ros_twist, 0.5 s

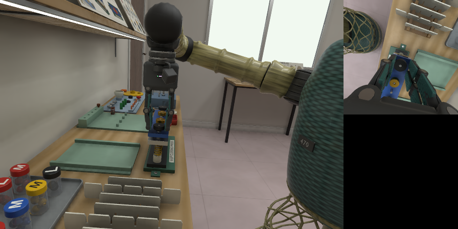R 606 -12 137, 0 0 -100, 100 -6 0, 34. Base. Camera 617 493 315, -8 -95 -30, -100 6 7

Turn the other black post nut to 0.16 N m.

twist: {linear: {x: -0.024, y: 0.026, z: 0.000}, angular: {x: 0.00, y: 0.00, z: 0.00}}
gripper: {position: 0.032}
cmd_vel: {linear: {x: 0.000, y: 0.000}, angular: {z: 0.000}}
